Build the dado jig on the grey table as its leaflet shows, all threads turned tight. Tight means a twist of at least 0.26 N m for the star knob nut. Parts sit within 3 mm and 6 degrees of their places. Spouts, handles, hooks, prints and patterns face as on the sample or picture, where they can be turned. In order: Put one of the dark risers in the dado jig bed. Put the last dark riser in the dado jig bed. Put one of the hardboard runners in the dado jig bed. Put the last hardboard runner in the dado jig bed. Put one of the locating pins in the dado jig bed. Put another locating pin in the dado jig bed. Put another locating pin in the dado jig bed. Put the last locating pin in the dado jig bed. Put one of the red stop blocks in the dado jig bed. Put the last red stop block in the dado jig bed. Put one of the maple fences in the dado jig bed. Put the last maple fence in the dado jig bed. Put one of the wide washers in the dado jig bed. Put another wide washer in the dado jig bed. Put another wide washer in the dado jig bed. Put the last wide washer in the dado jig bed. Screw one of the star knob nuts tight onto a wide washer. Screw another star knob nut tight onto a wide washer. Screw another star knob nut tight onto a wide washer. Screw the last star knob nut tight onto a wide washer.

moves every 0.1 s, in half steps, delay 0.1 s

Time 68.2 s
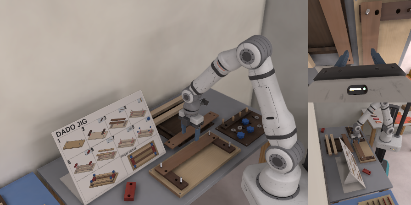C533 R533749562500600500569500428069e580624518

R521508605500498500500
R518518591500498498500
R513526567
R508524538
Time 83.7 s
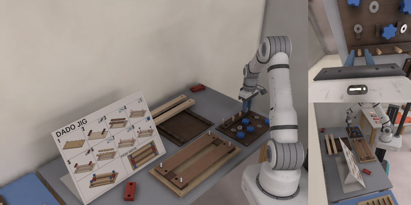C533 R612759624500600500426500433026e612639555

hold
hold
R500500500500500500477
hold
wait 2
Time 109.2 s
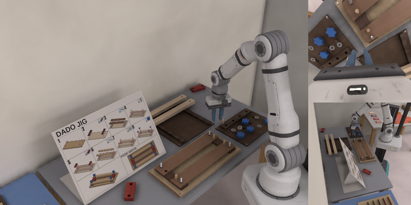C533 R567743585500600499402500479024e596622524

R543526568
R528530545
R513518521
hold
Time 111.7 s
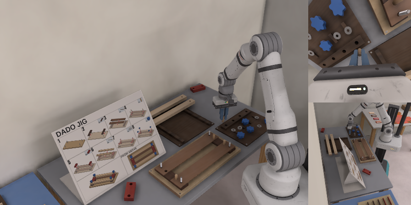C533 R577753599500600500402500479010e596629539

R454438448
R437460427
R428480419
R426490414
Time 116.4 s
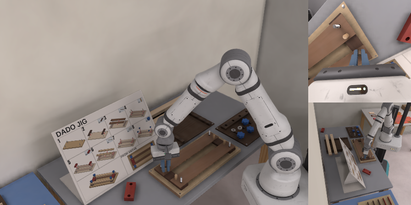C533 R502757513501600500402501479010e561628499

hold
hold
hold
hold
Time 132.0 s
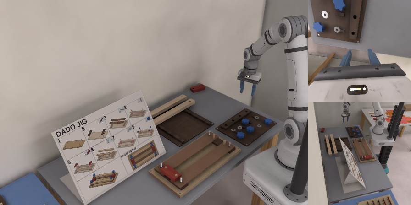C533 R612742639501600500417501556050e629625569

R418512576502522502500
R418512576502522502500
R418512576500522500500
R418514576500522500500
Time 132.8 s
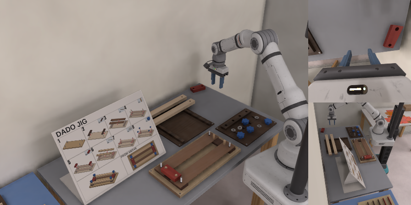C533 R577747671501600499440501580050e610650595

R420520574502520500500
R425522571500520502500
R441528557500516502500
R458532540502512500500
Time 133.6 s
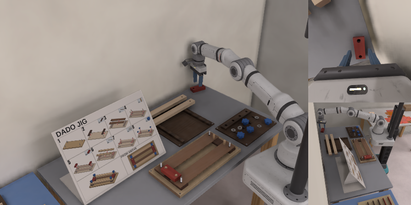C533 R554756692501600499458501591050e596690610

R500502500
R500520500
R500540498
R502548500500498500500
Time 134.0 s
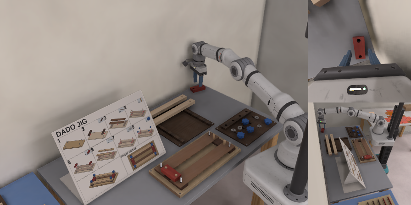C533 R554757692501600500458500591050e596690610

R500540500
R500522500
R500508498
hold
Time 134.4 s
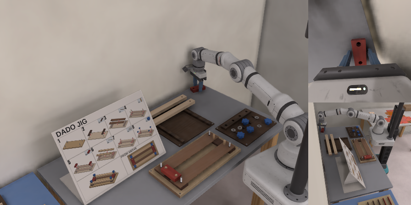C533 R554765692501600500457501590050e596692611

hold
hold
hold
R500498500500500500460
R500498500500500500460
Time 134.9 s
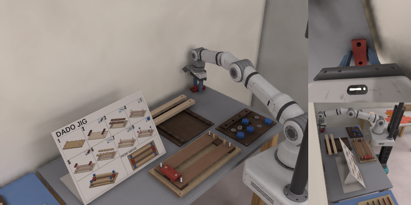C533 R554765692501600500457501590050e596692611

R500500500500500500460
R500500500500500500461
hold
hold
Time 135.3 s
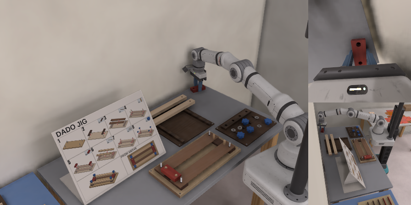C533 R554765692501600500457501590037e596692611

R500490500
R500472500
R502448490500494500500
R503424472500482500500
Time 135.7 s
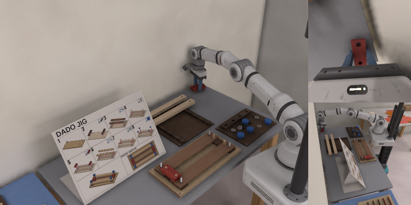C533 R554762692501600500457501590037e596691611

R504418450500470500500
R507436426500464500500
R508462412500464500500
R509478404500464500500
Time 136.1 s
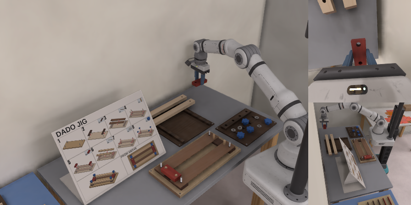C533 R556748680501600500438500579037e598670603

R509488402498462500500
R511496402498462500500
R509498404498462500500
R509498404500462500500
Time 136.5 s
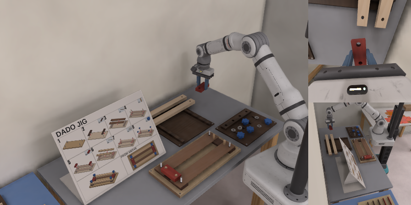C533 R557746660500600500419500559037e601650590

R509498404500462498500
R509498402498464498500
R509498404498464500500
R509498404498462500500
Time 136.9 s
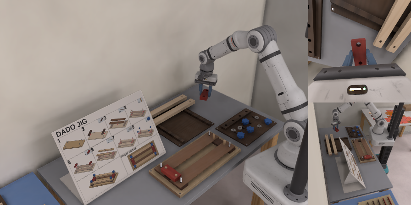C533 R559745639501600500406500534037e603638577

R509498404500462500500
R509500404500462500500
R509498404498462500500
R509498404498462500500
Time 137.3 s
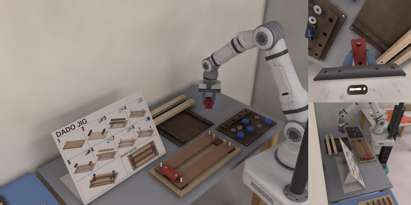C533 R561746619500600501400500507037e607629565

R509498404500464500500
R510498404500464498500
R509498404498462498500
R509500404498462500500
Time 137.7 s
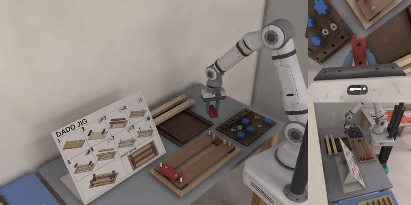C533 R563745599501600501402501479037e611623554

R509500404498462500500
R509500404500462500500
R509502404500462500500
R509506404498464500500
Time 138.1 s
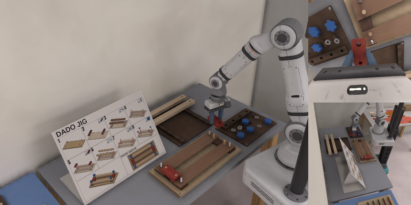C533 R565745581501600501410501456037e615619543

R508510414498466500500
R505518434498472500500
R504518458498482500500
R503510480
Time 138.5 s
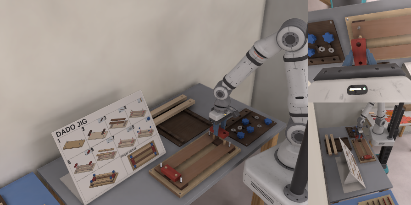C533 R566748563500600501424501435037e617617536

R500502494500498500500
hold
hold
hold
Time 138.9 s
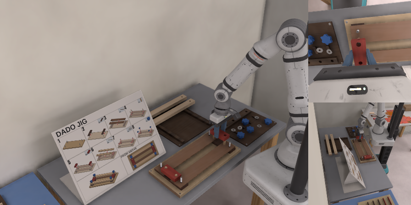C533 R566749561500600500426501432037e617617535

hold
R500504502
R500508502
R502512500
R502512500
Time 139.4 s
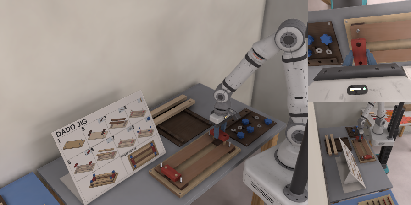C533 R566750561501600500426501432037e616617536

R500510500
R500510500
R500512500
R500512500
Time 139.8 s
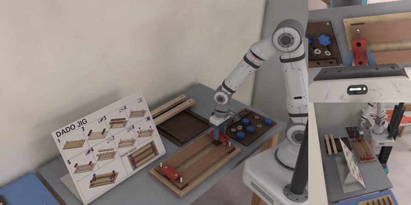C533 R566752561500600500426501432037e614618537

R500512500
R502514500
R502514500
R500514500
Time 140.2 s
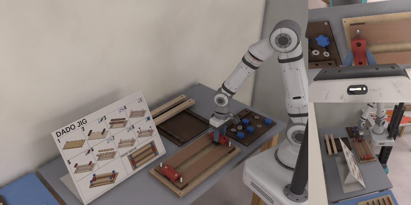C533 R566755561500600501426500432037e612619538

R500514500
R502514500
R502514500
R500510500
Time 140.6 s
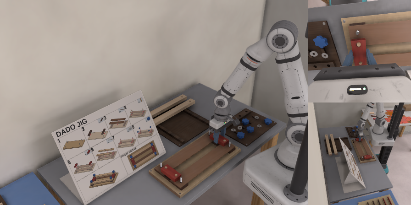C533 R566757561500600500426500432037e610620539

R500510500
hold
hold
R500500500
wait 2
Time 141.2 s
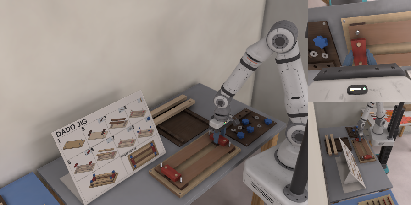C533 R566757561500600500426501433037e610620539

hold
R500500500500500500510
hold
hold
hold
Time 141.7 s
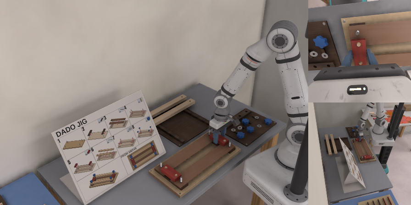C533 R566757561500600501426501433047e610620539

R500498500
R500486500
R498470502
R489452512500510500500
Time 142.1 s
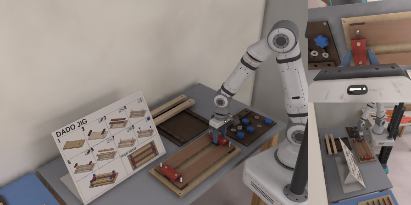C533 R566755561500600501426501432047e611619539

R477442525500520500500
R460452542500530500500
R449474554500534500500
R441490561500538500500
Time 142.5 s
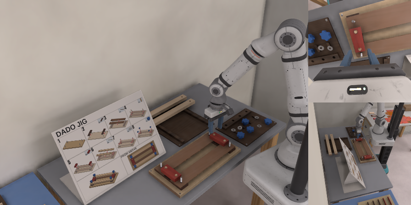C533 R560745567500600501416500445047e616618537

R441494561500538500500
R443496559500538500500
R443498561500538500500
R441500561500538500500
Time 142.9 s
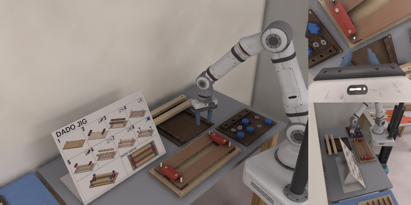C533 R548744580501600500404501471047e607622544

R441500561500538502500
R443500559502538502500
R443500559502536500500
R441500559500536500500
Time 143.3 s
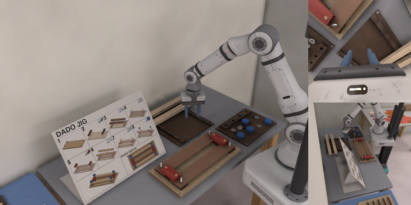C533 R536744593500600500400500499047e598628552

R443500561500538500500
R443500561500538502500
R443500559502538502500
R443500559502538500500
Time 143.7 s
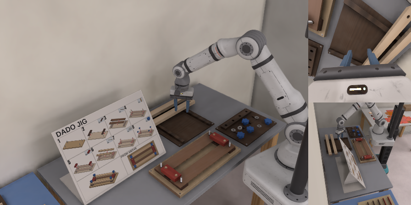C533 R523744606500600500403501526047e589636560

R443502559500538500500
R441504561500538502500
R443506561500538502500
R443508559500536500500
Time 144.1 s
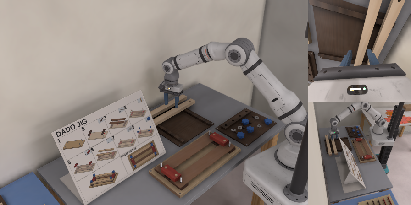C533 R511744619500600500415500552047e580647568

R445514557502536500500
R454524546502532500500
R468530533500524502500
R485522517500512502500
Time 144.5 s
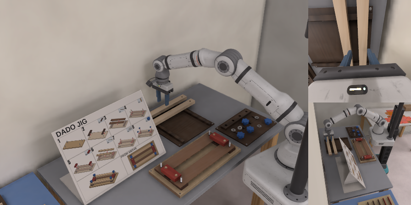C533 R501747629501600500429501570047e572663576

R496508506
hold
hold
R500524500
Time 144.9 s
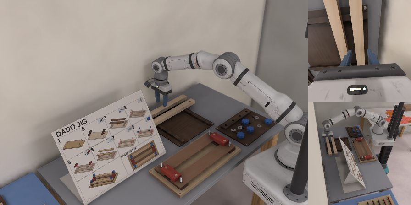C533 R499750631500600500432500574047e570667577

R500546500
R500552498
R500538500
R502520498
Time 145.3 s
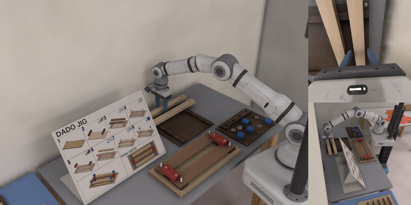C533 R499758631500600500432500574047e569670578

R500508500
hold
hold
R500498500500500500460
R502498500500500500460
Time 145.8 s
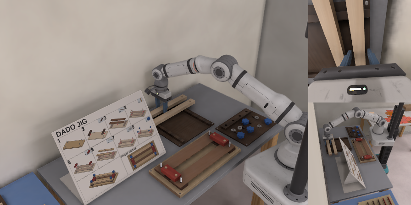C533 R499760631500600500432500574047e569671579

R502498500500500500460
R500500500500500500460
R500500498500500500466
hold
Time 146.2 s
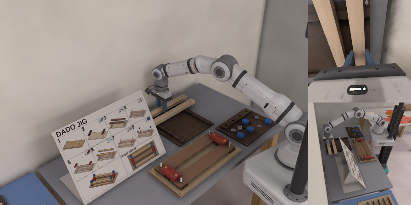C533 R499760631500600500432500574032e569671579

R500496498
R500478500
R506456498
R535440486
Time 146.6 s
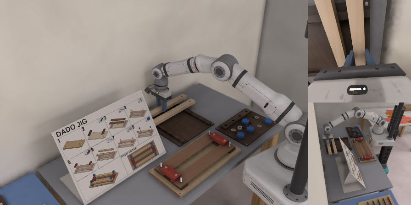C533 R499759631500600500432500574032e569670578

R565438471
R586448458
R593464448
R591480440
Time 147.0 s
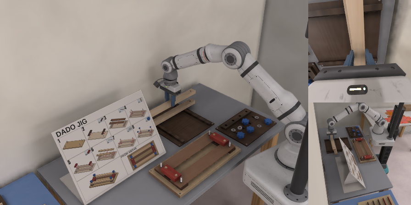C533 R513747624500600500432500574032e578653573

R589486434
R584490426
R574492417
R560496407
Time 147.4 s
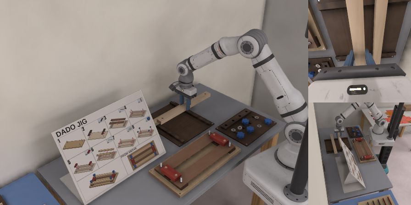C533 R531744610500600500432500574032e591636563

R549496400
R533496395
R517494393
R499496390
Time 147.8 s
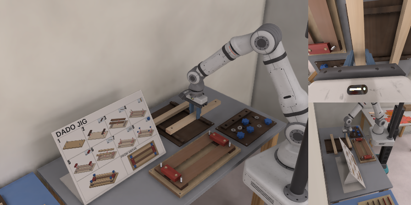C533 R540744592500600500432500574032e600627551

R487496389
R475498391
R465500394
R455504398
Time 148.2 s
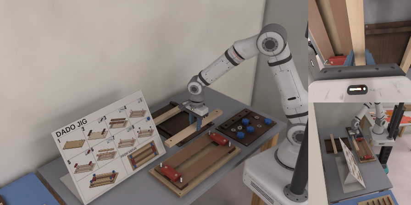C533 R538744566500600500432500574032e602623541

R450506404
R456512422
R467516444
R481512471
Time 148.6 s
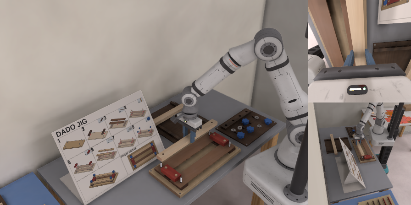C533 R529746547500600500432500573032e596624534

hold
hold
hold
hold
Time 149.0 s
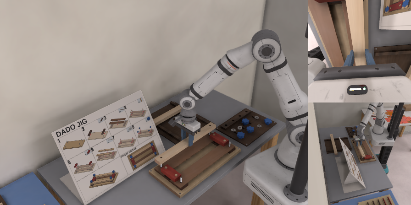C533 R527747545500600500432500574032e594625532

R498504500
R498508500
R498510500
R500510502
R502510502
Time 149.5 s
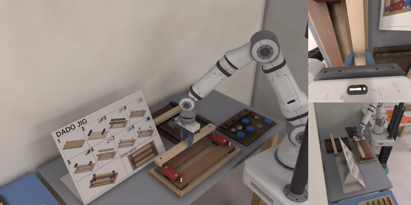C533 R527749545500600500432500574032e593626533

R500510500
R500510498
R500510500
R500510500
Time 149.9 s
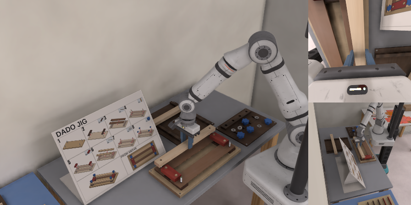C533 R527751545500600500432500574032e591627533

R500510500
R500510500
R500510500
R500510500
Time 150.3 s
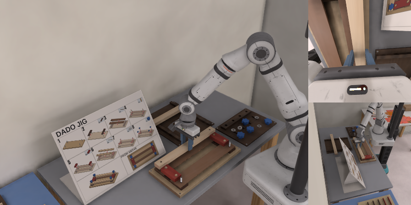C533 R527753545500600500432500574032e590628533

R502510500
R500510500
R500510500
R500506500
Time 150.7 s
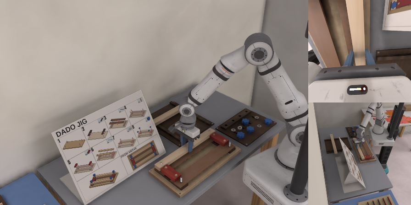C533 R527756545500600500432500574032e588629534

hold
R500498500
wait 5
R500500500500500500513
hold
hold
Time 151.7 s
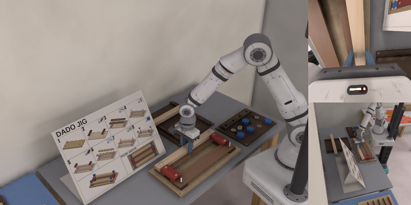C533 R527757545500600500432500574032e588629534

hold
hold
hold
R502494500
R502476500
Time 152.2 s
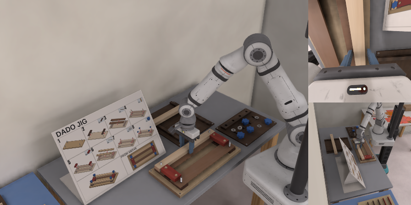C533 R527757545500600500432500574045e588629534

R498458506
R493446530
R487448555
R482462581
